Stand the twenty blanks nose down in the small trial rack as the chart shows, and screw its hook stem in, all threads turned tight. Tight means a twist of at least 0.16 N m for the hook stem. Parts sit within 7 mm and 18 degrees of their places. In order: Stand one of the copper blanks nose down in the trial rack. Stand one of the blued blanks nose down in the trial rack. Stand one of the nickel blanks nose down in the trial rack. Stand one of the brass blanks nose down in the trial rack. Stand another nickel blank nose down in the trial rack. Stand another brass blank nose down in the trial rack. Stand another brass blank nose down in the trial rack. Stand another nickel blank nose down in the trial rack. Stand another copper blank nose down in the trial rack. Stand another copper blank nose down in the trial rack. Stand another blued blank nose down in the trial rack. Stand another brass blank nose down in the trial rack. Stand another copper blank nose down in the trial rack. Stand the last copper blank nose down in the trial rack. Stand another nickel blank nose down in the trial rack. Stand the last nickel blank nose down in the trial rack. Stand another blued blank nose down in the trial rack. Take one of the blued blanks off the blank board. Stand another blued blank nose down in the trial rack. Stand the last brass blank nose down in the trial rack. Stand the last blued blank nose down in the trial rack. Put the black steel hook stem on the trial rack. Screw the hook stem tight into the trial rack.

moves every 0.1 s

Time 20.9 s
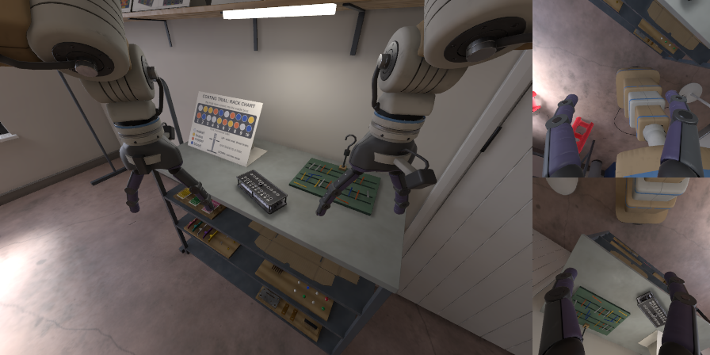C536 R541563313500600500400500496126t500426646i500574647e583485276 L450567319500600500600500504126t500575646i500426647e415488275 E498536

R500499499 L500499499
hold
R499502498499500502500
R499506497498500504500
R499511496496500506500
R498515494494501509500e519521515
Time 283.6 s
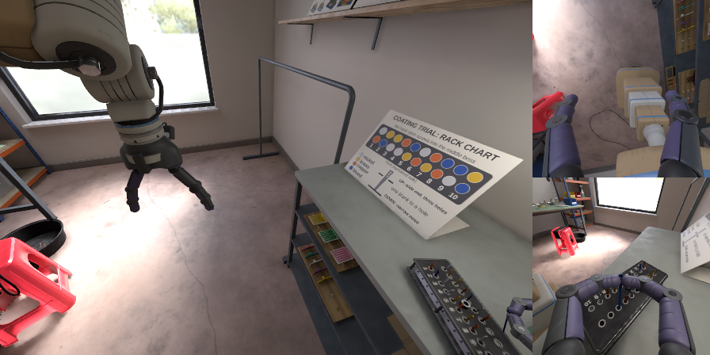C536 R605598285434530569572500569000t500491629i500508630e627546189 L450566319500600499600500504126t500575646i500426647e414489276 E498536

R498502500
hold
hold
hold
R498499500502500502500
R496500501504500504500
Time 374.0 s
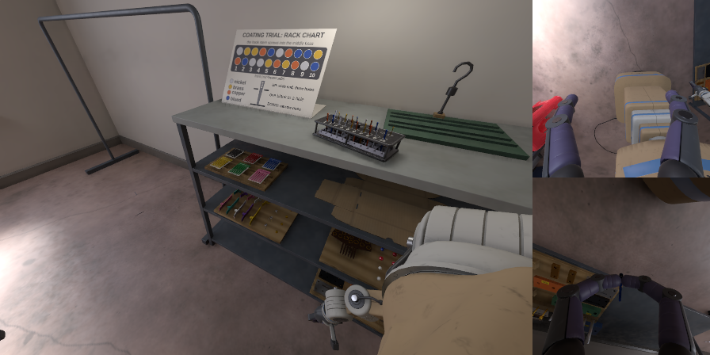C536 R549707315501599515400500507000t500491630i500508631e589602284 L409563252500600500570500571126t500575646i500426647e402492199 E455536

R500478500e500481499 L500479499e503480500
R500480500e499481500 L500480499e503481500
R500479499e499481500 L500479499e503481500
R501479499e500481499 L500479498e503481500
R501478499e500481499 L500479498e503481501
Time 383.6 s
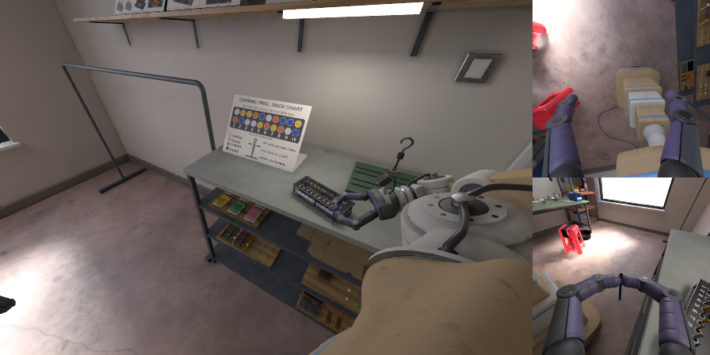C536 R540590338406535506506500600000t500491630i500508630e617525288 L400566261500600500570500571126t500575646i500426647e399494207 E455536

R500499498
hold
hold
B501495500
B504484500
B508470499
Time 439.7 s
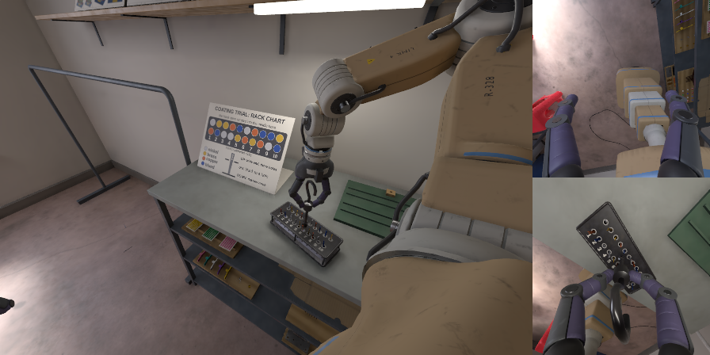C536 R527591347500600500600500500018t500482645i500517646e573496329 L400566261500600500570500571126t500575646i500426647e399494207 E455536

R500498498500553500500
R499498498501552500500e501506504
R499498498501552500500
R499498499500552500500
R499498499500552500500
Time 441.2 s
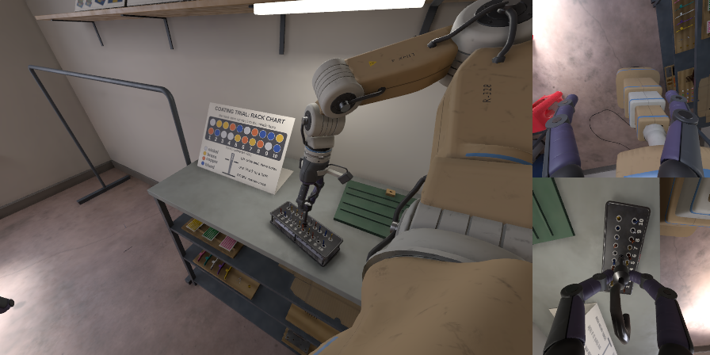C536 R527591347500600500431500428018t500483645i500517646e575500331 L400566261500600500570500571126t500575646i500426647e400494207 E455536

R499498500500513500500
R499498500500513500500
R499498500501513500500
R499498500501513500500
R499498500501513500500
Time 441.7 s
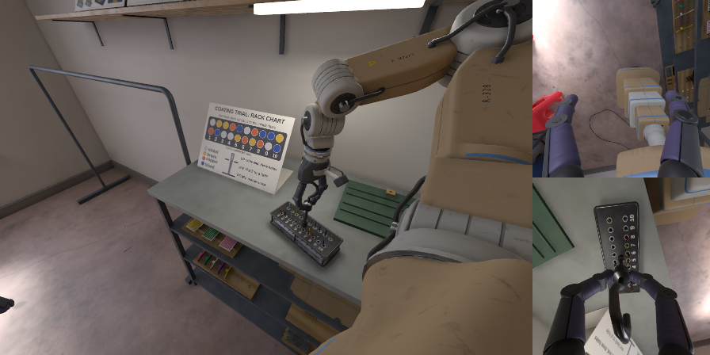C536 R527591347500600500416500446018t500482645i500517646e575500332 L400566261500600500570500571126t500575646i500426647e399494207 E455536

R499498500500510500500
R499498500500507500500
R499498500501505500500
R500498499500499500500
hold
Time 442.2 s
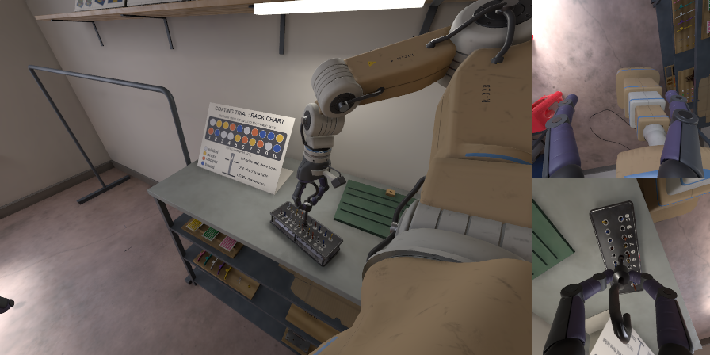C536 R527591347500600499412500452018t500482645i500517646e574500332 L400566261500600500570500571126t500575646i500426647e400494207 E455536

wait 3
Rt500515494i500478491
Rt500504499i500493498
Rt500499500i500501500
Rt500497500i500503500
Rt500495500i500506500
Rt500487500i500513500
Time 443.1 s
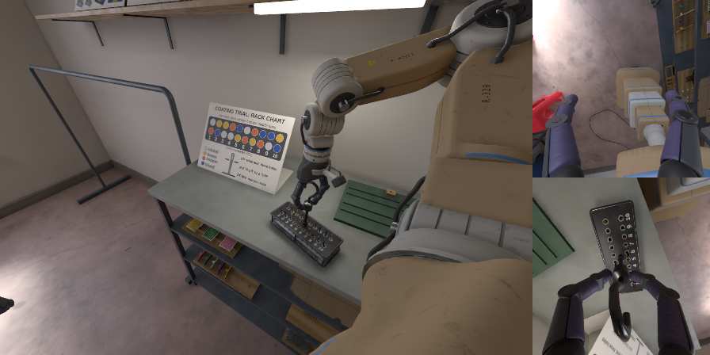C536 R527591347500600499412500452028t500477646i500522646e575500331 L400566261500600500570500571126t500575646i500426647e400494207 E455536

Rt500490500i500511500
hold
hold
R500499498
hold
R499498501
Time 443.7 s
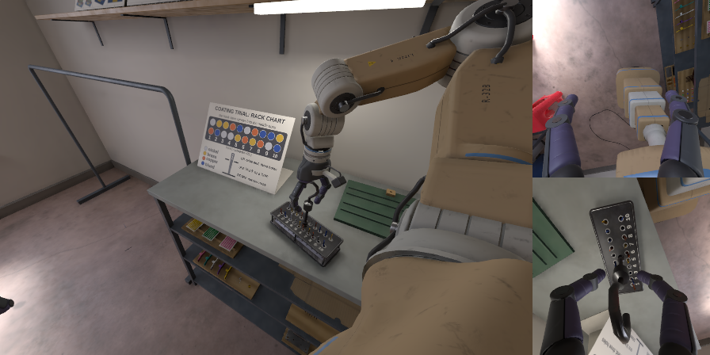C536 R527591347500600499412500452046t500469646i500531646e575500332 L400566261500600500570500571126t500575646i500426647e400494207 E455536

R497498505501500500500
R493498511
R490498517501500501500
R487496522
R486493524
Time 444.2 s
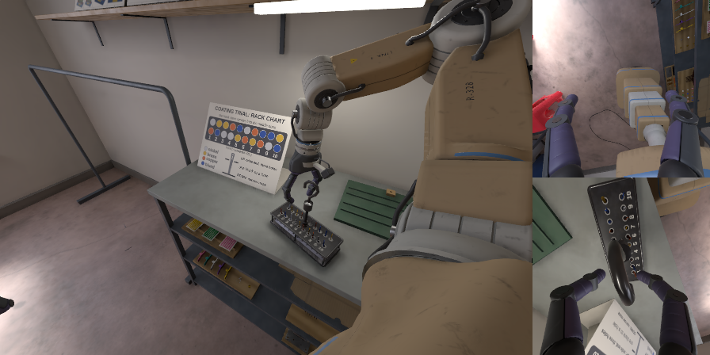C536 R521590356500600500412500452046t500469646i500531646e569499333 L400566261500600500570500571126t500575646i500426647e400494207 E455536

R487488524501500500500
R488485521
R491487514
R494490508
R498494503
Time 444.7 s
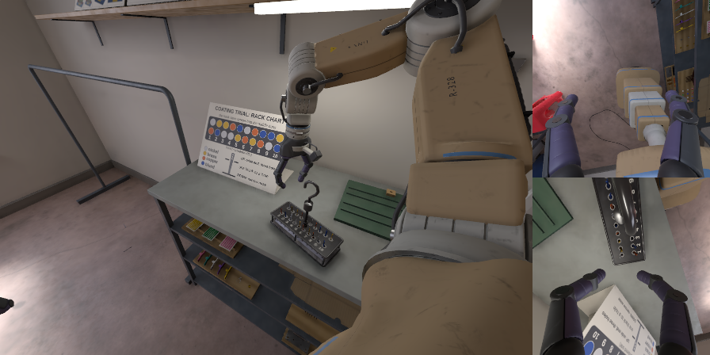C536 R517585365500600500412500452046t500469646i500531646e560496334 L400566261500600500570500571126t500575646i500426647e400494207 E455536

R500496501
hold
R500498499
hold
hold
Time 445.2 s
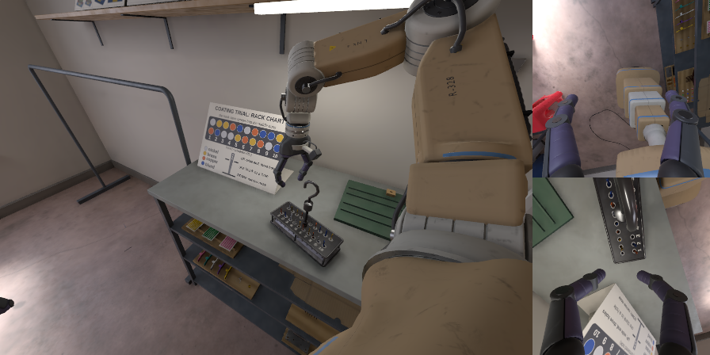C536 R517585365500600500412500452046t500469646i500531646e560496334 L400566261500600500570500571126t500575646i500426647e400494207 E455536

hold
hold
hold
hold
hold
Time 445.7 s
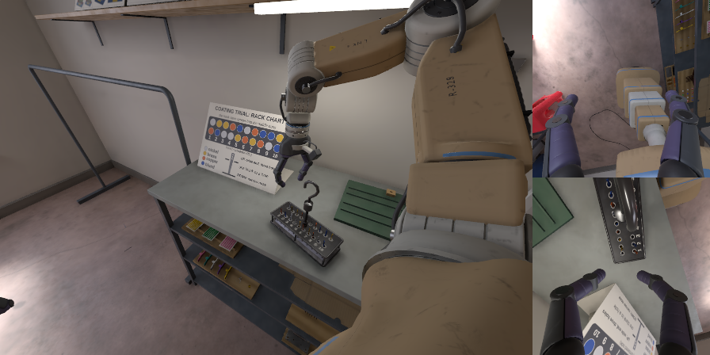C536 R517585365500600500412500452046t500469646i500531646e560496334 L400566261500600500570500571126t500575646i500426647e400494207 E455536

done
